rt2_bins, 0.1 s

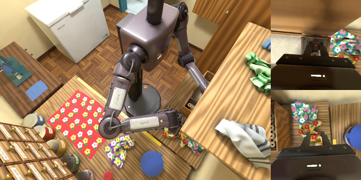R 488 -257 1014, 50 0 -87, 0 -100 0, 37. L 638 -16 961, 38 0 -92, 0 -100 0, 27. Base. Camera 341 -485 1879, -28 31 -91, 79 62 -4

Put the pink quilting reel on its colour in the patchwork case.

0 128 128 128 128 128 128 170 128 128 126 128 128 128 201 128 128 128
